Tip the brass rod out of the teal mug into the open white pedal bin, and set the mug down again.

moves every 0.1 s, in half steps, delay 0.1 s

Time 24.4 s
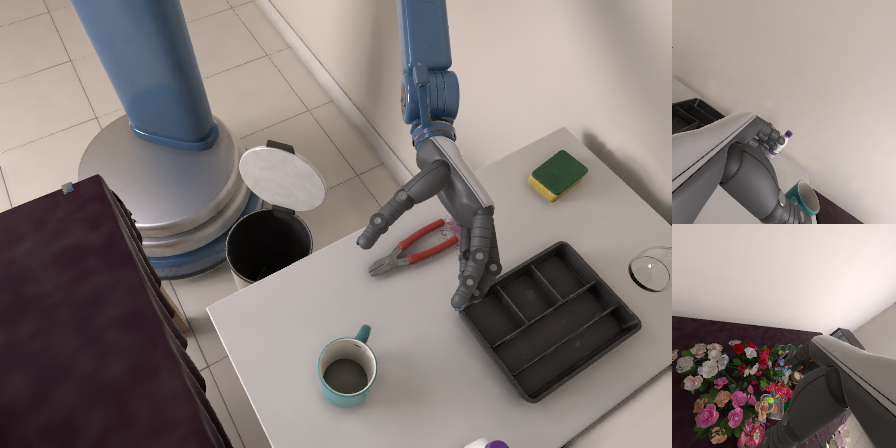C561 R331599280500600500476500403137t521485675i530648677m506649678r482650673l460647646e249531383 L532648318445526421418500557125t521507677i530360678m506360678r482359673l460360649e526596486

hold
hold
hold
hold
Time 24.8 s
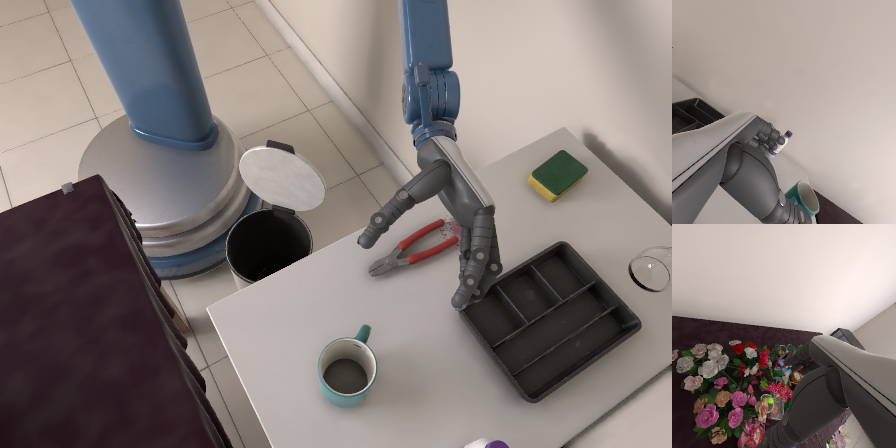C561 R331599280500600500476500403137t521485675i530648677m506649678r482650673l460647646e249531383 L532648318445525421418500557125t521507677i530360678m506360678r482359673l460360649e527595485

hold
hold
hold
hold
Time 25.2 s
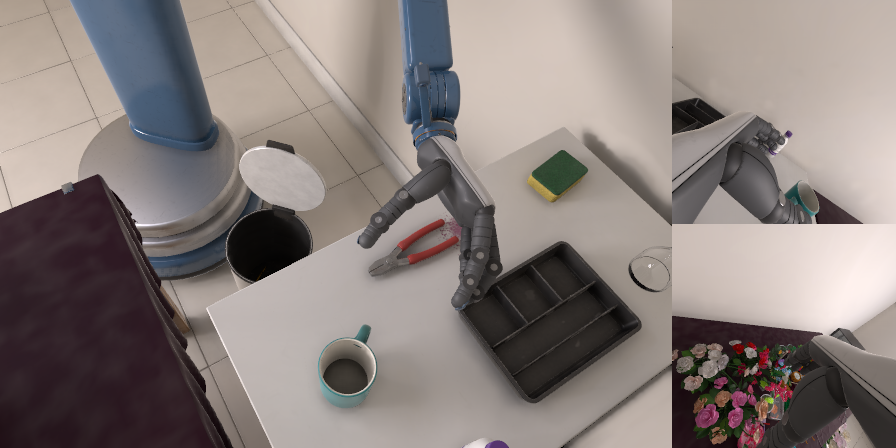C561 R331599280500600500476500403137t521485675i530648677m506649678r482650673l460647646e249531383 L532648318445525421418500557125t521507677i530360678m506360678r482359673l460360649e527595485

hold
hold
hold
hold
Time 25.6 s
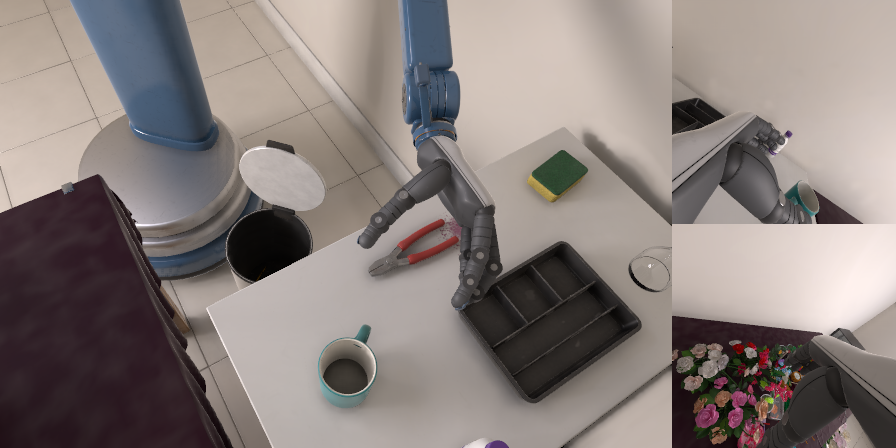C561 R331599280500600500476500403137t521485675i530648677m506649678r482650673l460647646e249531383 L532648318445525421418500557125t521507677i530360678m506360678r482359673l460360649e527595485

done
